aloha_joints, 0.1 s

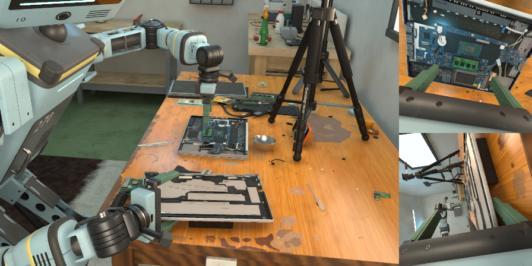R joints 34 31 5 112 -77 61 -156, 500 -218 72, 45 89 -12, 2 -14 -99, 110. L joints 134 55 -103 101 95 -84 45, 531 316 87, 0 0 -100, 1 -100 0, 110. Torso joints 308. Base. Camera 642 -1027 597, -9 91 -40, 99 11 3
[2.333, 0.964, -1.800, 1.757, 1.657, -1.474, 0.783, 1.00, 0.587, 0.542, 0.085, 1.953, -1.352, 1.065, -2.719, 1.00, 0.308, 0.000, 0.000, 0.000]

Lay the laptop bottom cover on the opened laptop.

[2.333, 0.964, -1.800, 1.757, 1.657, -1.474, 0.783, 1.00, 0.586, 0.542, 0.086, 1.953, -1.352, 1.065, -2.719, 1.00, 0.308, 0.000, 0.000, 0.000]
